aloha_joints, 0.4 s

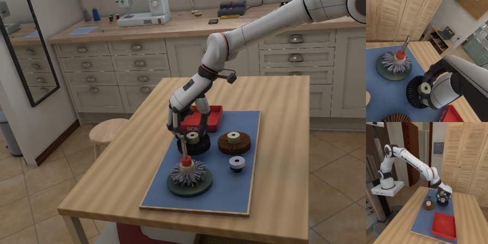R joints 23 37 77 24 51 -80, 762 -180 952, -1 0 -100, 93 37 -1, 31, tips 22 41 176, 34 93 178, 9 94 178, -14 61 79, -31 60 72. Torso joints 503. Camera 558 783 1558, 20 -85 -49, -98 -15 -14
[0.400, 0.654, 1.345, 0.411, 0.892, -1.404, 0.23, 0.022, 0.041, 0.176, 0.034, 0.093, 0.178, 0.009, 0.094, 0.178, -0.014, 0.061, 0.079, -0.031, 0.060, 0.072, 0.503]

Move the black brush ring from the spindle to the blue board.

[0.401, 0.684, 1.374, 0.471, 0.830, -1.444, 0.13, 0.022, 0.042, 0.176, 0.034, 0.092, 0.178, 0.009, 0.093, 0.178, -0.015, 0.060, 0.080, -0.031, 0.060, 0.072, 0.503]
